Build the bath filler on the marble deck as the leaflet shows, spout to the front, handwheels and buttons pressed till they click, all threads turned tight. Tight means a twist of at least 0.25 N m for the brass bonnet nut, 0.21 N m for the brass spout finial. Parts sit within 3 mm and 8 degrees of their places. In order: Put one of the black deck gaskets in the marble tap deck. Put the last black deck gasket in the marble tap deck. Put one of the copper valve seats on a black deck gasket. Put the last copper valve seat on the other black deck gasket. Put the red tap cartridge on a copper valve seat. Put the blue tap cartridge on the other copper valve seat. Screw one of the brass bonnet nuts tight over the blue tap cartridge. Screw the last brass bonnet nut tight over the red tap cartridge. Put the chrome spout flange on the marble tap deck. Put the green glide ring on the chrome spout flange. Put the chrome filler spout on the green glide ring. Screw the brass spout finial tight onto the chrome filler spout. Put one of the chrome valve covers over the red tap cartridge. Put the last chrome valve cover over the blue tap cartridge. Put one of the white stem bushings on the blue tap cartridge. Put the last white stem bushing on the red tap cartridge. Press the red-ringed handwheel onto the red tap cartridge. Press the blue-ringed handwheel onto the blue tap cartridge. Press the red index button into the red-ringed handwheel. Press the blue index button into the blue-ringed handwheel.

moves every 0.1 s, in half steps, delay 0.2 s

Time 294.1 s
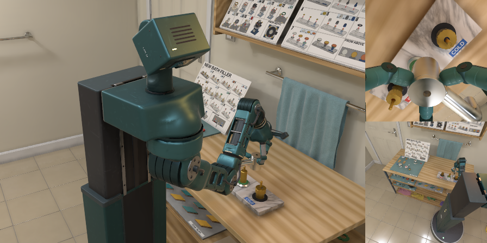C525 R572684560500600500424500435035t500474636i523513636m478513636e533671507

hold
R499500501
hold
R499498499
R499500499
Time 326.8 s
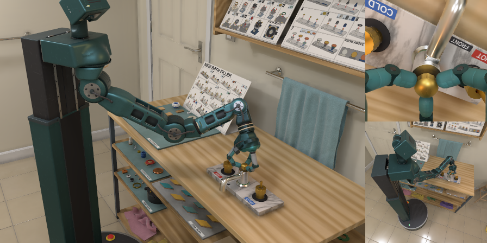C525 R565700568500600500448499585027t500478635i520511634m482510635e495667581

R499500499501426499500i498499503m502499502
R499500499501476499500t500506498i494497498m506496497
R499500499500536500500t500514492i484491488m516491488
R500500500500584500500t500518488i479488481m521488481
R500498500500610500500t500516490i482489485m519489484
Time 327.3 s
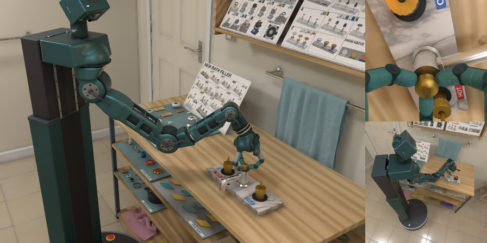C525 R565699568500600500404500528025t500479636i519511636m483510636e490673576

R500496500500616500500t500514491i483490487m518490486
R500496500499616501500t500513492i485491489m516491488
R500496500499614501500
R500496500499600501500t500512493i486492490m515491489
R500496500500586500500t500511493i487493491m514492490
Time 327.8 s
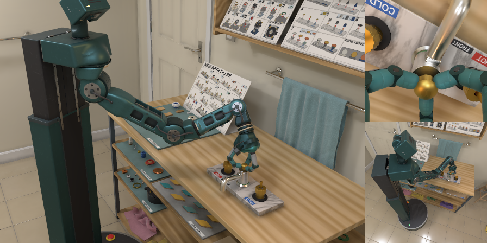C525 R565700568500600501462499593020t500481635i517510634m485509634e496665582

R500496500500576500500t500511494i488493492m513493491
R499496501500550500500t500510494i489494493
Rm512493492
Rt500509494i490494493m511494492
Ri491495494m510494493
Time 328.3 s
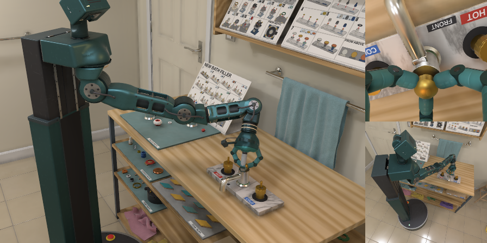C525 R565700567500600500533500594020t500481635i517510635m485509635e505644582

Rt500507496i493496495m508495494
Rt500503498i497498498m503498498
R499498501500496500500t500499500i500500501m500500501
R499498501500472500500t500499500i501500500m499500500
R500500500500444500500t500499500i501501500m499501500
R499500499500426500500t500499499i502501499m498501499
R500500500500410500500t500498499i502501499
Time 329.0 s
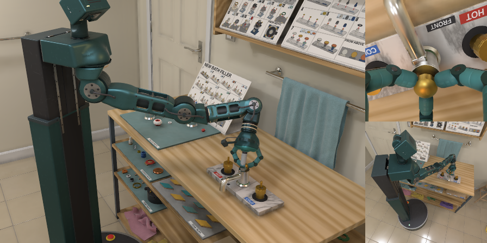C525 R565700568500600500527500596024t500479636i518510636m484510636e504647583

R500502500500396500500
R499502499500388500500i500500499
R497500497501386499500i500500501m498501500
R499498499501384499500t500500501
R499500499499392499500t500502501m501499501
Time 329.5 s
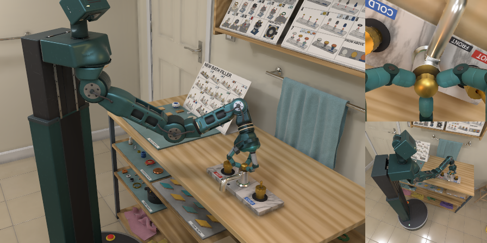C525 R565700568499600500448499585028t500477635i520512635m482511635e495666581

R501500499499428499500t500505501i497498501m503498501
R499500499500474500500
R499500499503536500500t500501500i498499500m500500501
R500500500503584500500t500503497i494497496m506497496
R500500500500610500500t500508494i489493491m512493491
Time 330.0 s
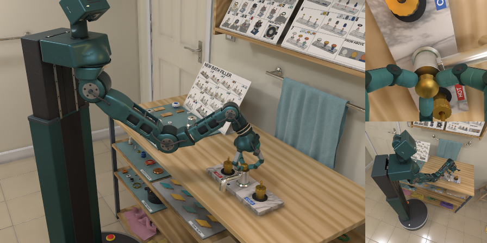C525 R565699568500600500404500528025t500480637i519511637m483510637e490673576

R500500500499616501500t500512492i485491488m517490486
R500498500499614501500t500512492i484491488m516490487
R499496501499612501500
R499496501497600500500i485491489m514491489
R499496501497588500500t500510494i486492490m514492490
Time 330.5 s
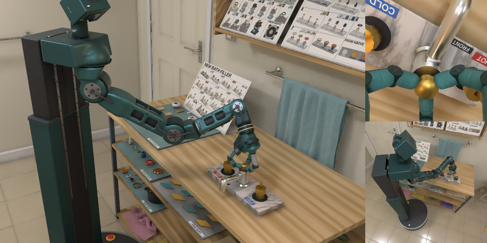C525 R565700568500600501462499592020t500481635i517510635m485509634e496664582

R499496501500576500500t500508496i489493493m511493493
R499496501500548500500t500503498i495497497m505497497
R499496501500516500500t500499500i499500500m501500500
R500498503500476500500i501500500m499500500
R499498501501444499500t500499499i501501499m499501499
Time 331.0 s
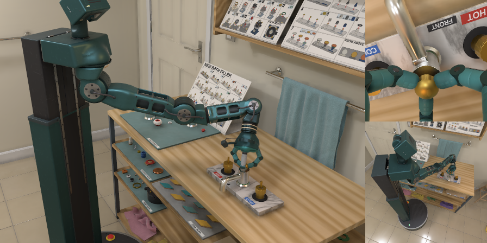C525 R565700567500600500533500595021t500481635i517510635m484509635e505644582

R499498501500424500500t500498499i502501499m499501499
R497500500500408500500
R500500500500396500500
R499502499500388500500
R499500499500386500500i499500500
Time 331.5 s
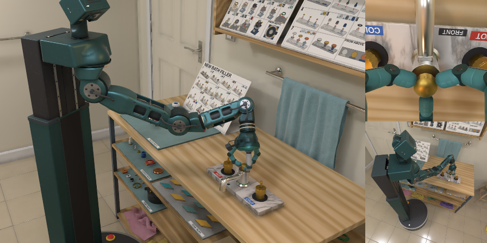C525 R565699568500600500484500599027t500477635i519511635m482510635e499660583

R499500499500384500500m499501500
R500500497500390500500t500502502i500500502m500500502
R500500497500428497500t500504502i497498502m502499502
R500500497501476499500t500505498i493496497m507496497
R500502500500536500500t500512492i484491488m516491488
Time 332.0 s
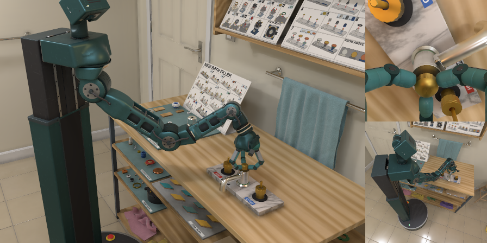C525 R565700568499600500408499540027t500478635i520511635m482511635e490672577

R500500500501584501500t500513491i483490486m518490486
R499498501500610500500t500509494i487492490m514492490
R499496501500616500500t500509494i486492490m514492490
R499496501499614501500t500510494i485491489m515491489
R499496501499614501500
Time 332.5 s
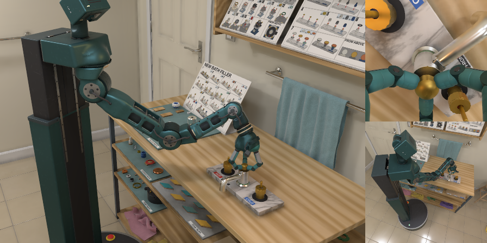C525 R565700568500600501428499570020t500482634i517510635m485509635e492670580

R499496501497602500500i486492490m514492490
R499496501499586501500t500509495i486492491
R499496501500576500500t500507496i489494493m511494493
R499496501500548500500t500503499i495497498m504497498
R499496501500516500500t500499500i499500500m501500500
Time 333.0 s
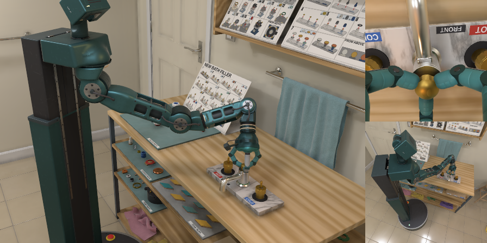C525 R565700567500600500513500599020t500482635i517510635m485509635e502652583

R500498503500476500500i501500500m499500500
R500500503500444500500t500499499i501501499m499501499
R499500501500424500500t500498499i502501499m499501499
R497500500500410500500
R499500499500396500500
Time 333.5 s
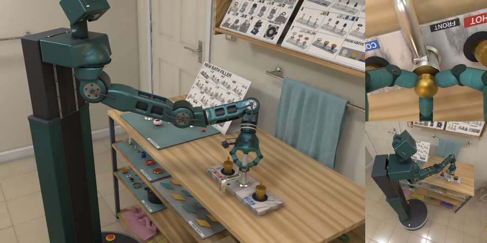C525 R565700568500600500516500599025t500479636i518511636m483510636e502651583

R499500499500388500500t500500499
R499500499500386500500i499500500
R499500499499384499500m499501500
R499500499499390499500t500501502i499500501m500500501
R500500500500426500500t500504502i497498501m502499501
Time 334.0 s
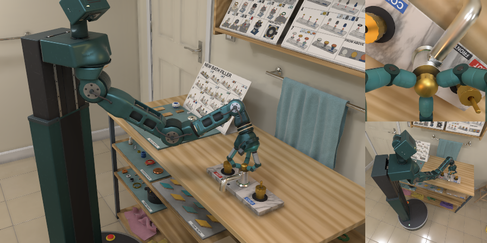C525 R565700568500600501431499573027t500478634i520511635m482510635e493669580

R501500499500476500500
R500500500501536499500t500502500i497498499m503499499
R500502500501584499500t500506495i490494492m510494492
R499502501501610501500t500512491i483490486m517490486
R500500500499614501500t500513490i482490485m517490486
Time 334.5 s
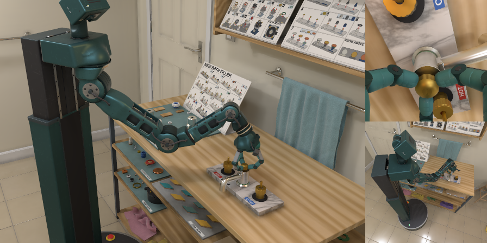C525 R565700568500600500407500537024t500480637i518511637m483510636e490673577

R499496501499616501500t500512493i483490488m516491488
R497496500499614501500t500510494i484491489
R499496501499602501500m514492490
R499496501499588501500t500509494i485492490m513492490
R499496501500576500500i486492490m512493491
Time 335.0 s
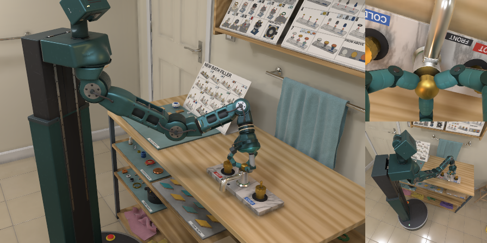C525 R565700567500600501481499598020t500482634i517510634m485509634e498661582

R497496503500548500500t500509495i487492491m512493492
R497496503500520500500t500508495
Rm511494492
Ri488493492
Rt500506496i490494494m509495494
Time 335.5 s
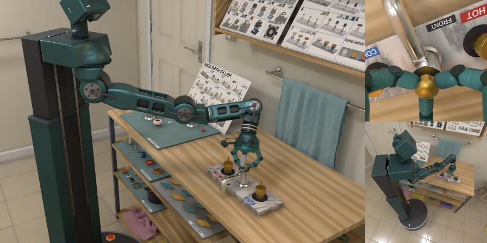C525 R565700567500600500534500594020t500482635i517510635m485509635e505644582

Rt500502499i496498498m504498498
R497496503500496500500t500499500i499500500m501500500
R500498503500472500500t500499500i501500500m499500500
R500498503500442500500t500499499i501501499m499501499
R499500501500424500500t500498499i502501499m499501499
R497500500500408500500m499501499
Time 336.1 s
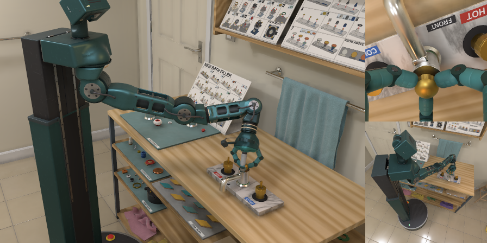C525 R565700567500600500528500596024t500479635i518510636m483510636e504647582

R499500499500394500500
R499500499500388500500
R499500499500388500500i499500500
R499500499500386500500t500500501i500500501m498501501
R499500499500390497500t500502502m500500502
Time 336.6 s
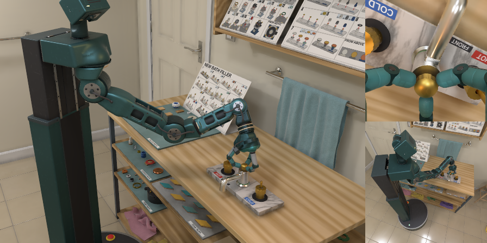C525 R565700568500600501447499585028t500477635i520511635m482510635e495667581

R501500499500426497500t500504502i497498501m502499502
R500500497500474500500t500504501m503498501
R499500499501536501500t500500499i500500501m501500500
R499502501501584501500t500504496i494496495m507496495
R499502501500610500500t500510493i487493490m513492490
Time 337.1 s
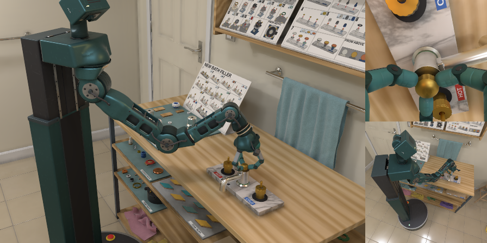C525 R565700568500600500404500528024t500480637i518511637m482510637e490673576

R500500500500616500500t500515490i481489484m519489484
R501498501499616501500i483490486m517490486
R500496503497614500500t500512492i484491488m516490487
R500494503497602500500t500511494i485491490m516491489
R501496501499588501500i486492490m515491489
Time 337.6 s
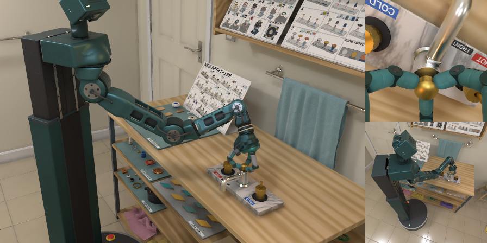C525 R565700567500600501462499592020t500482634i516509634m484509635e496665582

R501496501500576500500t500509495i489493493m512493492
R501496501500548500500t500503498i495497497m505497497
R501496501500516500500t500500499i499500500m501500500
R501498501500476500500t500499500i500500499m499500500
R500498503500444500500t500499499i501500499m499501499
